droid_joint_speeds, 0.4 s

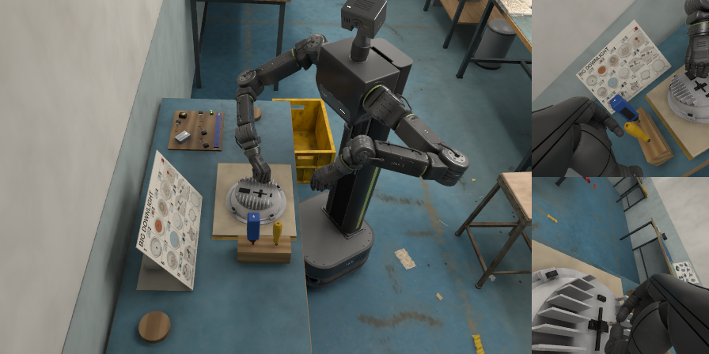R joints 56 25 -76 91 85 -51 -62, 475 46 97, 25 16 -95, -34 94 7, 0, tips 15 29 90, 16 46 92, 5 36 59, -9 34 52, -18 34 47. L joints 131 93 -117 127 90 -66 11, 420 328 321, 0 0 -100, -91 42 0, 25, tips 13 -13 105, 13 -65 105, 5 -36 63, -8 -34 55, -18 -33 50. Torso joints 788. Base. Camera 1116 1035 1410, -38 -56 -74, -86 51 5

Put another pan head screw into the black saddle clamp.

[-0.01, -0.22, 0.05, -0.43, 0.38, -0.33, -0.91, 0.99, 0.000, 0.000, 0.000, 0.000, 0.000, 0.000, 0.000, 0.000, 0.000, 0.000, 0.000, 0.000, 0.000, 0.000, 0.000, 0.00, 0.00, 0.00, 0.00, 0.00, 0.00, 0.00, 0.68, 0.000, 0.000, 0.000, 0.000, 0.000, 0.000, 0.000, 0.000, 0.000, 0.000, 0.000, 0.000, 0.000, 0.000, 0.000, 0.000, 0.000, 0.000, 0.000]
